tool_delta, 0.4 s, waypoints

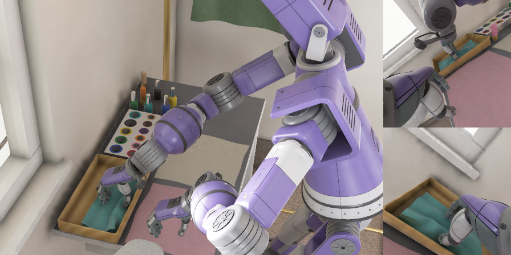R -167 1253 1193, 0 100 0, -97 0 25, 42, tips 15 19 124, 21 76 126, 4 76 126, -12 76 122. L -6 1216 1061, 0 100 0, 97 0 -25, 44, tips 15 -18 124, 21 -77 126, 4 -77 126, -13 -77 122. Base. Camera 1281, 3 63 78, 100 -4 0

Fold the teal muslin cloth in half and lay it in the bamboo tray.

R500501506500500500499t500500500i500501500m500500501r500500500 L500500500500500500501t500501500m500500500 B500500500
